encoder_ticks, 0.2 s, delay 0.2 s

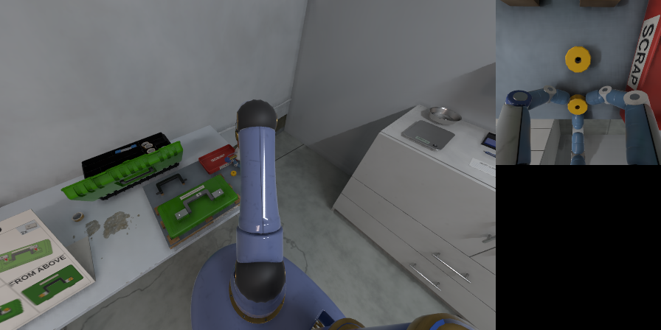R joints 43 45 6 90 -4 47 0, 463 -324 24, 0 2 -100, 80 -60 -1, 27, tips 0 -23 131, 18 10 132, -18 10 132. Torso joints 450. Base. Camera -2 96 724, 49 -47 -73, -69 -72 0
2538,2557,2111,3066,2005,2578,2052,27,0,-23,131,18,10,132,-18,10,132,450,0,0,2048

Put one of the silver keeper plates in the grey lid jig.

2551,2520,2129,3066,1993,2615,1991,46,0,-31,132,26,16,132,-27,15,132,450,0,0,2048
